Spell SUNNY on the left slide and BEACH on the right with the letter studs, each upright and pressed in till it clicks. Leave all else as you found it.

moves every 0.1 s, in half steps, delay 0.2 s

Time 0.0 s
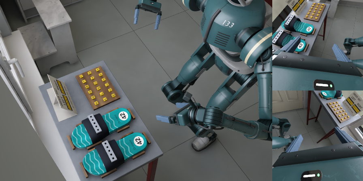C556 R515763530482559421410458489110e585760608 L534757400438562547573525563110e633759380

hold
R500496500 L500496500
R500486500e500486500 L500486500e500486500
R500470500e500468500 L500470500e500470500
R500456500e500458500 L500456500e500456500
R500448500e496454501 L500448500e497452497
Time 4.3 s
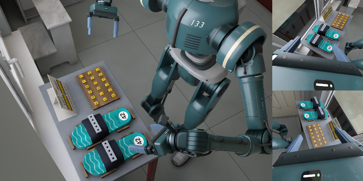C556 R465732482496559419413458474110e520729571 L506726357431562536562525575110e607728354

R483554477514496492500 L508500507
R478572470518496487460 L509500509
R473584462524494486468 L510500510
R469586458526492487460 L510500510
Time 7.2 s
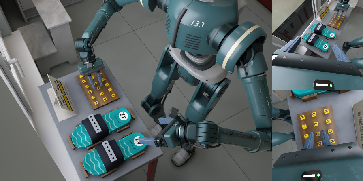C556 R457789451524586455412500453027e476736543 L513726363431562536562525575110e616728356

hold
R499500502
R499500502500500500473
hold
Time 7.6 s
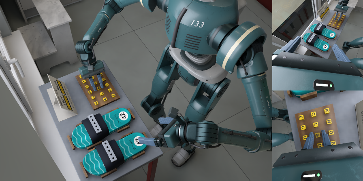C556 R457791450525586455412500453027e477737543 L513726363431562536562525575110e616728356

R500500500
hold
hold
hold
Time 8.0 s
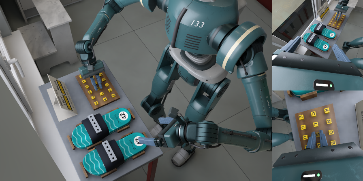C556 R457791451525586455412500453014e477737543 L513726363431562536562525575110e616728356

R500482500
R501462498
R503438486
R508426470
R510422448
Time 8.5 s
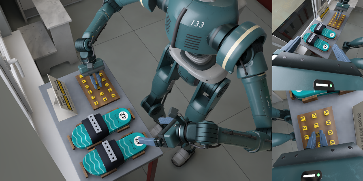C556 R457786450524586455412500453014e476735543 L513726363431562536562525575110e616728356

R513430432
R517446416500500500500e478526415
R519466403
R521482395
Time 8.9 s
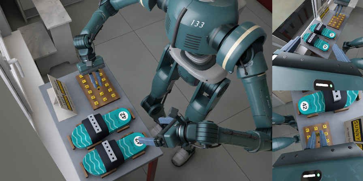C556 R460770439525586455412500452014e470735536 L513726363431562536562525575110e616728356

R521492395499502502500
R521498395
R521500395
R520500394
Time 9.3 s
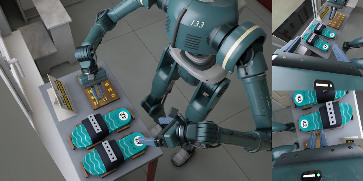C556 R465767415524586455412500453014e467741510 L513726363431562536562525575110e616728356

R520500394
R521500395e517492400
R521500395
R521500395
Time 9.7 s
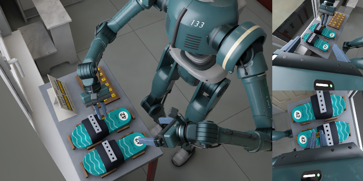C556 R469767392525586455412500453014e469740488 L513726363431562536562525575110e616728356

R520500397
R518502405
R514504416
R511506440
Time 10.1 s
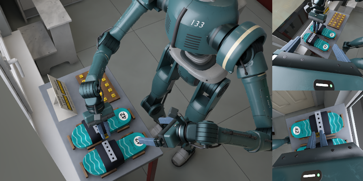C556 R474767371525586455412500453014e473734469 L513726363431562536562525575110e616728356

R507508458
R502506480
hold
hold
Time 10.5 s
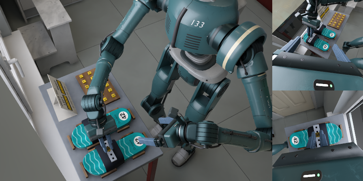C556 R476769362524586455412500453014e477729460 L513726363431562536562525575110e616728356

R500500500
R501500498
R506504494
R509508487
R514512483
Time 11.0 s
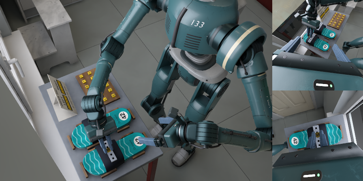C556 R476769361524586454412500453014e477729459 L513726363431562536562525575110e616728356

R518514480
R518518480
R514520483
R508518490
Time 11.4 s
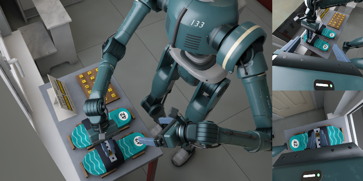C556 R479771358524586455412500453014e480728456 L513726363431562536562525575110e616728356

R502516496
R501516498
R501522498
R502528496
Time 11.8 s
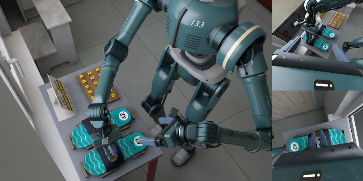C556 R480774356524585454412500453014e482728455 L514725363431562536562526575110e616728356

R502534496
R503540495
R504534493
R503532495
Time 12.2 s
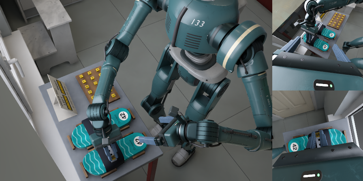C556 R480776356524585454412500453015e482728454 L514725363430562536562526575110e616728356

hold
hold
R502524496
R501516498
R502506501e505508503
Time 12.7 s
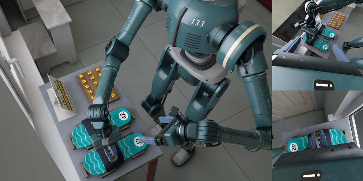C556 R480776356524585454412500453014e482728454 L514725364430562536562526575110e616728356

R501496503
R501494503
hold
hold
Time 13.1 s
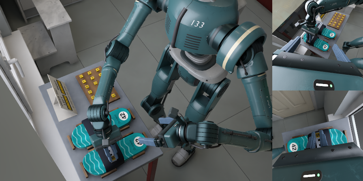C556 R480776356524585454412500453014e482729455 L513726363431562536562525575110e616728356

hold
R501494503502500501513
hold
hold
hold
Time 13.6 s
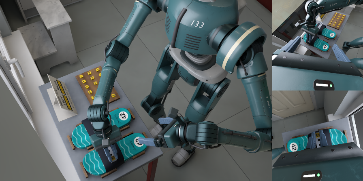C556 R481776356524586454412500453020e482729455 L513726363431562536562525575110e616728356

R500498500
R499480502
R500462509
R496460537
